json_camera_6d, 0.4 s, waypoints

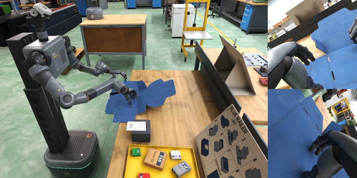R -18 86 1411, 38 80 47, 20 -57 80, 53, tips 17 13 123, 27 82 124, 6 83 124, -16 84 121. L -111 -68 1561, 39 84 37, -92 39 8, 62, tips 16 -7 124, 27 -86 125, 6 -86 125, -16 -86 121. Base. Camera 843, -4 -85 -53
{"right": {"position": [-0.018, 0.086, 1.411], "rotation": [-0.901, 0.212, 0.378, 0.202, -0.566, 0.799], "gripper": 0.053, "thumb": [0.017, 0.013, 0.123], "index": [0.027, 0.082, 0.124], "middle": [0.006, 0.083, 0.124], "ring": [-0.016, 0.084, 0.121]}, "left": {"position": [-0.111, -0.068, 1.561], "rotation": [0.074, 0.372, -0.925, -0.919, 0.385, 0.081], "gripper": 0.062, "thumb": [0.016, -0.007, 0.124], "index": [0.027, -0.086, 0.125], "middle": [0.006, -0.086, 0.125], "ring": [-0.016, -0.086, 0.121]}, "base": [0.000, 0.000, 0.000]}

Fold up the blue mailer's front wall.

{"right": {"position": [-0.018, 0.104, 1.417], "rotation": [-0.908, 0.200, 0.369, 0.198, -0.571, 0.797], "gripper": 0.057, "thumb": [0.020, 0.009, 0.124], "index": [0.027, 0.081, 0.125], "middle": [0.006, 0.082, 0.125], "ring": [-0.016, 0.083, 0.120]}, "left": {"position": [-0.150, -0.045, 1.533], "rotation": [0.216, 0.462, -0.860, -0.789, 0.602, 0.125], "gripper": 0.062, "thumb": [0.016, -0.007, 0.124], "index": [0.027, -0.086, 0.125], "middle": [0.006, -0.086, 0.125], "ring": [-0.017, -0.087, 0.121]}, "base": [0.000, 0.000, 0.000]}
